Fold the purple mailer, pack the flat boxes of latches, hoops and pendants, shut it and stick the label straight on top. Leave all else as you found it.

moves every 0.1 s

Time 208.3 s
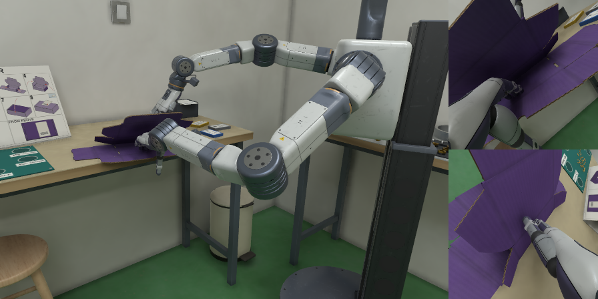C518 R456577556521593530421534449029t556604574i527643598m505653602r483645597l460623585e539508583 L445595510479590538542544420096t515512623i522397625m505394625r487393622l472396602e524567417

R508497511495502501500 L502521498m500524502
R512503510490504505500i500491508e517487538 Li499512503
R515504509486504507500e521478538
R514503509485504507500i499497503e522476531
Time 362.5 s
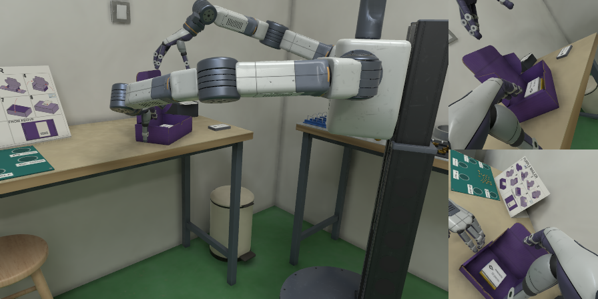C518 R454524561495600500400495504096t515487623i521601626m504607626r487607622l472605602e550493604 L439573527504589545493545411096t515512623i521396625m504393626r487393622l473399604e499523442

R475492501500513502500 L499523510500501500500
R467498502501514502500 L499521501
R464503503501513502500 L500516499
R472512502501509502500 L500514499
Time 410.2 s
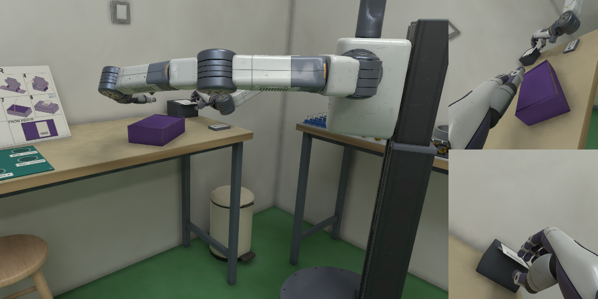C518 R468572641452559565464419547024t515527624i521567626m504567625r487568621l472570609e569529630 L431566525502593538495538408028t557397575i526360601m504347602r482356598l461380589e498519451

R488500513500500501500 Li500500499
R485500518 Lt499499499i501496495l500500499
R485501518 Lt501500499
R490500513
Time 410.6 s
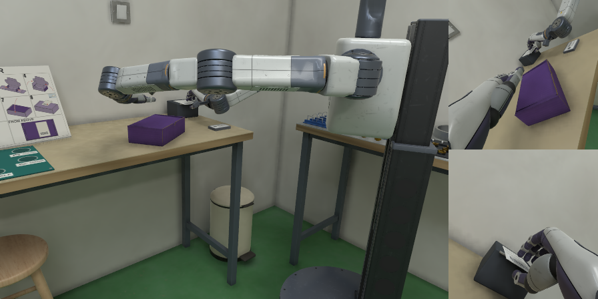C518 R462572648451559565465419547025t515527624i521567626m504567625r487568621l472570609e567530628 L431566525502593538495538408028t556396574i527360601m504347602r482355597l461381590e498519451

Lt499500500l499496495
Lt499500500
Ri500498500m500499500r500499500l500499500
Rt500504500i500494500m500495500r500495500l500495500
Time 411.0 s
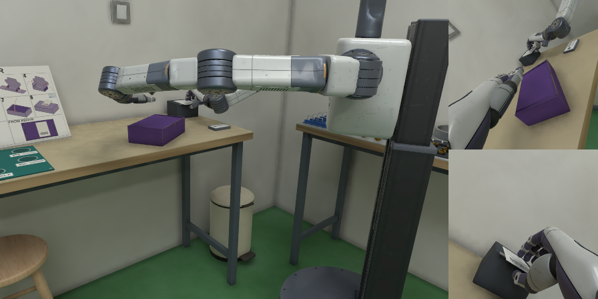C518 R461572649451559565465419547024t515527624i521566626m504566625r487567621l472569609e567530628 L431566525502593538495538408028t555396574i527360601m504347602r482355597l461379588e498519451

hold
Ri500494500m500495500r500495500l501495500
Rt500503501i500494500m500495500r500495500l501495500
Ri500494500m500495500r500495500l500495500
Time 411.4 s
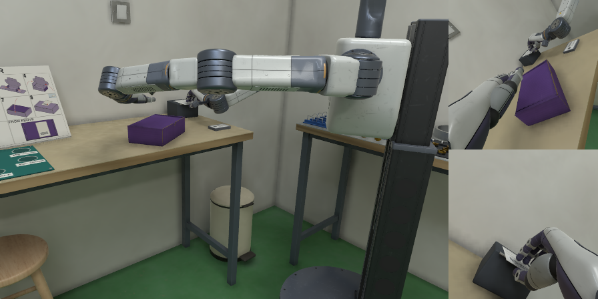C518 R461572649451559565465419547012t515532625i521558626m504559625r487560621l473562609e567530628 L431566525502593538495538408028t555396574i527359601m504347602r482355597l461379588e498519451

Rt500504500i500494500m500495500r500495500l500495500
Rt500506500i500494500m500495500r500495500l500495500
Rt500506500m500495500r500495500l500495500
Rt500506500i500498499m500495500r500495500l500495500
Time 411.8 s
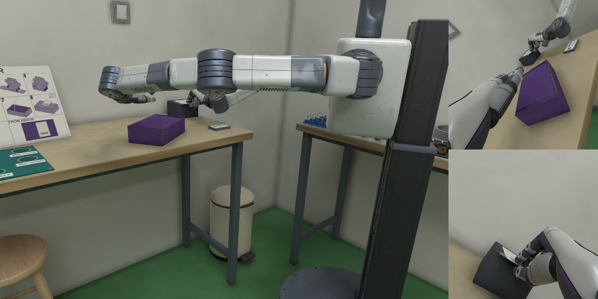C518 R461572649451559565465419547003t515536625i521553627m504554626r487554622l472555609e567530628 L431566525502593538495538408028t555396574i527359601m504347602r482355597l461379588e498519451

Rt500505499i500497499m500499500r500495500l500496500
Rt501507498i499494498m500499499r500494500l500494500
Rt501512496i499492498m500498498
Rt501515495i499491497m500497498r501498499
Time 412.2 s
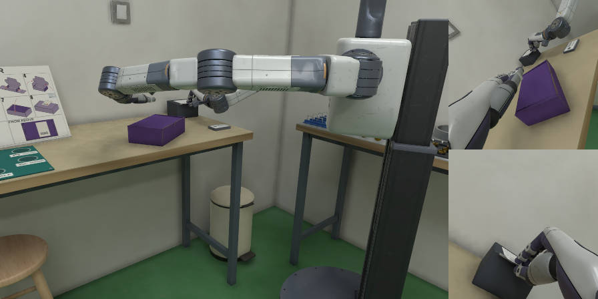C518 R461571649451558565465419547000t515537625i521552626m504552625r487550622l472549609e567530628 L431566525502593538495538408028t555396574i527359601m504347602r482355597l461379588e498519451

Rr501497499
Ri499490497m500497499r501496498
hold
hold
R498492503501500500500e500494501 Ll500501500
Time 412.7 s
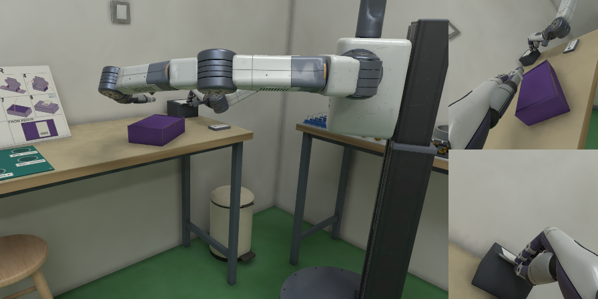C518 R461571649451558565465419547000t515538625i521551626m504552625r487550622l472549609e567530628 L431566525502593538495538408028t555396574i527359601m504347602r482355597l461379588e498519451

R497481505502500501500e500489502
R496473506503500503500e500488502 Ll499498497
R496470506503500503500e500489502 Ll499496495
R496468505504500503500e501489502
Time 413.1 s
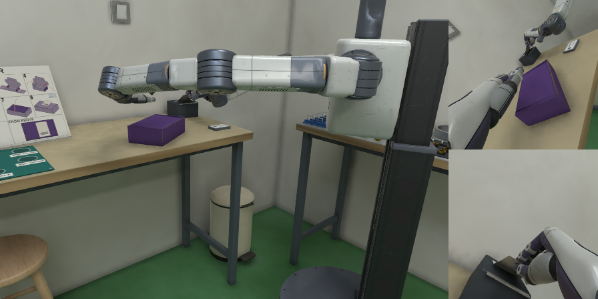C518 R460561651449554567468416543000t515540624i521550625m504552625r488546621l472549609e567525629 L431566525502593538495538408028t555396574i527359601m504347602r482355597l461380589e498519451

R498468502504500502500e503488503
R502470493502499502500e504485504
R505475480501497501500
R500485465501493501500
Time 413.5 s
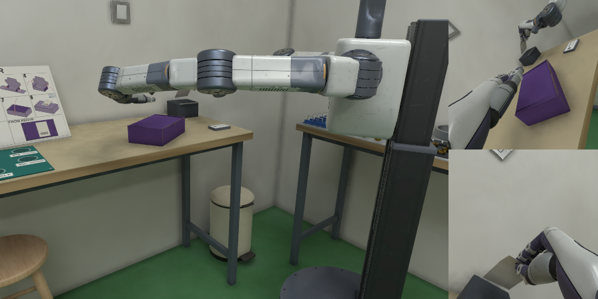C518 R460548648447550568469413539000t515540624i521550625m504552625r488546621l472549609e569519630 L431566525502593538495538408028t555396574i527359600m504347602r482355597l461380589e498519451

R494496455500490500500
R489502451500489500500e491499494
R488504450500488500500e489498492
R488503449500487500500t501510496m500496498e489499491
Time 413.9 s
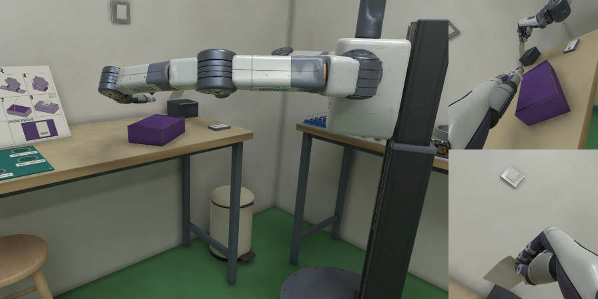C518 R456547627436550559463413534000t515540624i521550625m504552625r488546621l472549609e566519628 L431566525502593538495538408028t555396574i527359600m504347602r482355597l461380589e498519451

R489502451500487500500e489500491
R488502451500488500500e488500490
R488503450500487500500e486501488
R488503451500487500500e486501487
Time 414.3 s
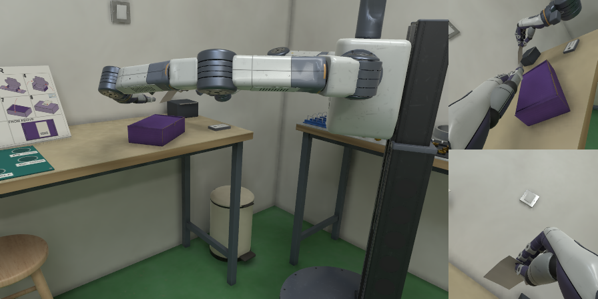C518 R452548607427550548458413527000t515539624i521550625m504551625r488546620l472549609e560519623 L431566525502593538495538408028t555396574i527359600m504347602r482355597l461380588e498519451

R488503450500487500500e485501486
R488503451500488500500e485502485
R488503451500488500500e485502484
R488503451500488500500e486503483 Le500499500
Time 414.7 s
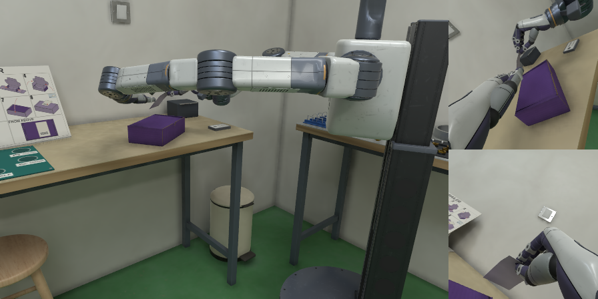C518 R447550585420550533454413519000t515539624i521550625m504551625r488546620l472549609e554520616 L431566525502593538495538408028t555396574i527359600m504347602r482355597l461379588e498519451

R489502455500488500500e487502484
R493501472500492500500
R498501491
hold
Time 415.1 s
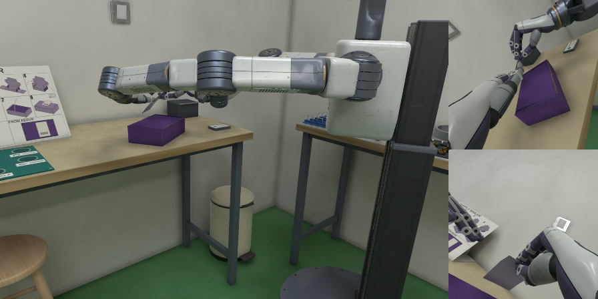C518 R443550569416550522452413512000t515539624i521550625m504551625r488546620l472549609e550520611 L431566525502593538495538408028t555396574i527359600m504347602r482355597l461379588e498519451

hold
hold
hold
R501509500
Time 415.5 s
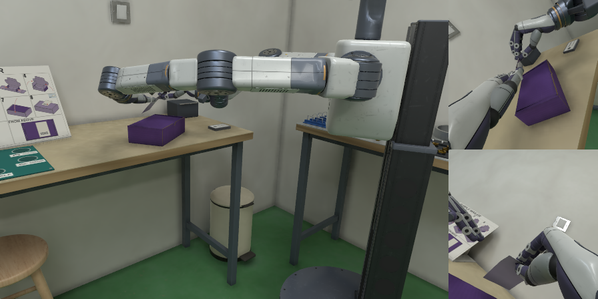C518 R443551569416550522452413512000t515539624i521550625m504551625r488546620l472549609e550521612 L431566525502593538495538408028t555396574i527359600m504347602r482355597l461379588e498519451

R503517500
R506521499
R508520497499500499500
R511519497498500496500e502505502
